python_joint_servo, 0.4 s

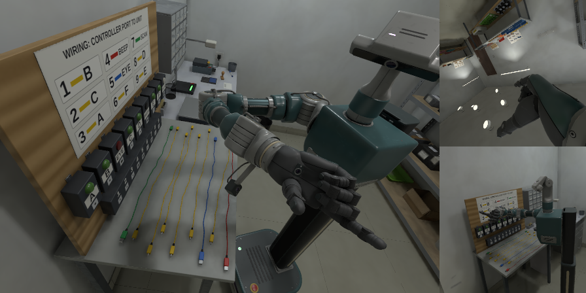R joints 84 18 -69 107 -29 19 6, 401 266 1347, 32 86 41, -86 45 -26, 72, tips 15 -12 123, 16 105 124, 6 43 75, -10 41 67, -21 39 60. Torso joints 730. Base. Camera 611 337 1562, -32 -69 -65, -94 30 15
arm.servo_j([1.465, 0.307, -1.211, 1.864, -0.511, 0.339, 0.100])
arm.gripper.move(0.072)
arm.move_thumb(0.015, -0.012, 0.123)
arm.move_index(0.016, 0.105, 0.124)
arm.move_middle(0.006, 0.043, 0.075)
arm.move_ring(-0.010, 0.041, 0.067)
arm.move_little(-0.021, 0.039, 0.060)
torso.move(0.730)
base.move(0.000, 0.000, 0.000)

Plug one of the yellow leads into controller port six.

arm.servo_j([1.088, 0.344, -1.106, 1.887, -0.179, -0.162, 0.625])
arm.move_index(0.016, 0.106, 0.124)
torso.move(0.732)
